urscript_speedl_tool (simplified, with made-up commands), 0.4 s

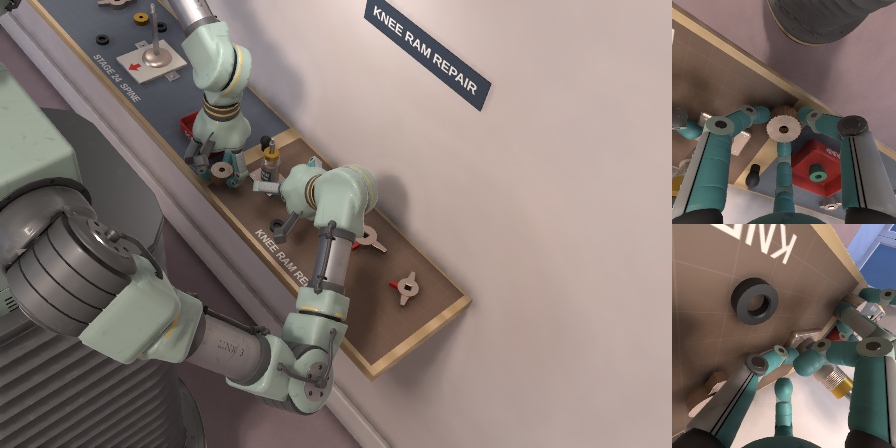R 28 985 827, -38 72 58, -41 -69 59, 17, tips 0 11 140, 16 10 109, -16 9 109. L -83 974 856, 0 100 0, -97 0 -24, 38, tips 0 27 147, 23 -13 147, -23 -13 147. Base. Camera 1814, 10 79 61, 99 -12 0

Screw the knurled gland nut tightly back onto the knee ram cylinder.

right: speedl(in_tool([0.000, 0.000, 0.000, 0.00, 0.00, 0.00]), a=5)
right: rq_move(195)
right: set_thumb([0.000, 0.000, 0.000])
right: set_index([0.000, 0.000, 0.000])
right: set_middle([0.000, 0.000, 0.000])
left: speedl(in_tool([0.000, 0.001, 0.001, 0.00, 0.00, 0.02]), a=5)
left: rq_move(225)
left: set_thumb([0.000, -0.043, -0.021])
left: set_index([-0.056, 0.031, -0.033])
left: set_middle([0.054, 0.029, -0.031])
set_base([0.000, 0.000, 0.000])
